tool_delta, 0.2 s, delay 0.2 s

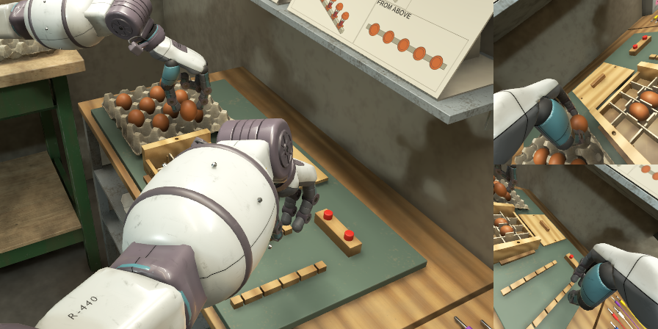R 77 626 702, 1 100 0, 62 0 78, 19, tips 21 38 153, 30 78 155, 6 77 155. L -126 655 1161, 0 100 0, -97 0 -25, 20, tips 21 -29 153, 23 -85 155, 9 -55 79. Base. Camera 801, 1 58 81, 100 -2 0

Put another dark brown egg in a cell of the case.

R500500501500500500501i500500500 L566484500499500532485t501489498i501511498m500500500 B500500500
